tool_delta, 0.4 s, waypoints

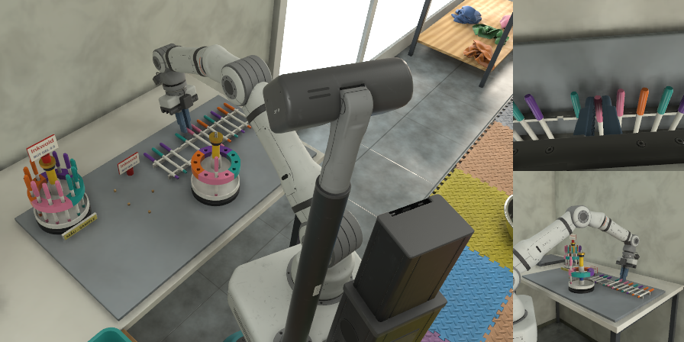R -155 992 1173, 21 96 -20, 64 2 77, 9. Base. Camera 1033, 4 70 71, 100 -6 0

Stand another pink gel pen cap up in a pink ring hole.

R425512450516535469497 B500500500
